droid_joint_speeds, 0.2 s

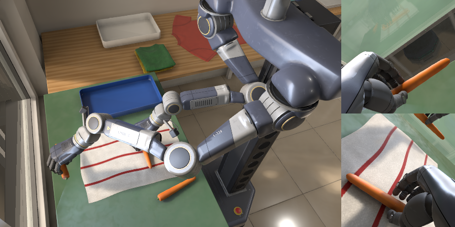R joints -106 53 112 106 -38 -46 -17, 408 -30 859, 2 0 -100, 100 3 2, 27, tips 15 26 124, 21 68 125, 4 68 125, -13 68 121, -28 71 109. L joints -3 66 -78 44 18 -54 70, 707 -12 917, 22 2 -97, -97 -8 -22, 13, tips 16 -35 123, 21 -63 125, 4 -64 125, -13 -63 122, -28 -60 109. Torso joints 640. Base. Camera 541 540 1791, -24 -58 -78, -94 33 5

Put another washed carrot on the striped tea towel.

[0.19, 0.50, -0.04, 0.25, -0.19, -0.03, -0.42, 0.71, 0.000, -0.006, 0.000, 0.000, 0.005, 0.000, 0.000, 0.005, 0.000, 0.000, 0.005, 0.000, 0.000, 0.000, 0.000, 0.01, 0.01, 0.00, 0.01, 0.01, -0.01, -0.01, 1.00, 0.000, 0.000, 0.000, 0.000, 0.000, 0.000, -0.001, 0.012, -0.004, 0.000, 0.000, 0.000, 0.000, 0.000, 0.000, -0.005, 0.000, 0.000, 0.00]
